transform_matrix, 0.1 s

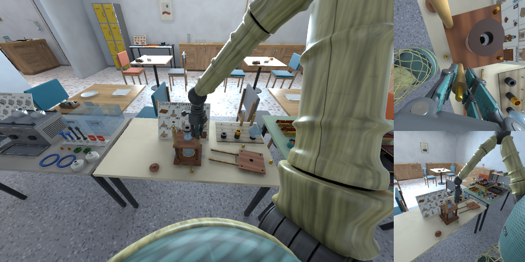R 617 -287 274, 1 1 -100, 49 -87 0, 20. Base. Head -27 41. Camera 126 -38 771, 67 -34 -65, -45 -89 0
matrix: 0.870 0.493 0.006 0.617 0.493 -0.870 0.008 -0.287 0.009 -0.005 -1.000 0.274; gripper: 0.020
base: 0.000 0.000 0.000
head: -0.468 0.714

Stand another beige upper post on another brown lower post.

matrix: 0.870 0.493 0.005 0.618 0.493 -0.870 0.010 -0.286 0.009 -0.006 -1.000 0.274; gripper: 0.038
